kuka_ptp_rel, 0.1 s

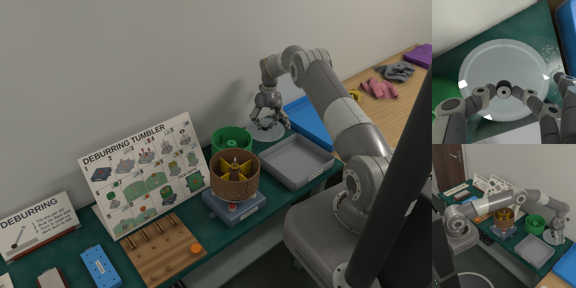R joints 17 73 -6 50 -12 68 69, 752 -238 870, -1 1 -100, -34 -94 0, 24, tips 0 -25 176, 30 95 177, 0 22 178, -30 95 176. Torso joints 867. Base. Camera -245 574 1812, 67 -38 -64, -49 -87 -1

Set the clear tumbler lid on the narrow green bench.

PTP_REL {A1 0.01, A2 0.57, A3 0.01, A4 -0.31, A5 0.13, A6 -0.30, A7 0.10}
GRIP(9.2)
